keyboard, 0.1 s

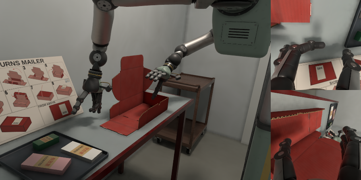R 105 270 1002, -52 54 -66, -17 -82 -54, 126, tips 0 -76 145, 23 74 146, 0 74 147, -23 75 147. L -185 347 837, -14 97 -22, -52 -26 -82, 126, tips 0 81 142, 23 11 129, 0 -74 147, -23 -66 150. Base. Camera 407, 2 28 96, 100 -6 0

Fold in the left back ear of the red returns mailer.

R> a2 f15 s3 L> x1
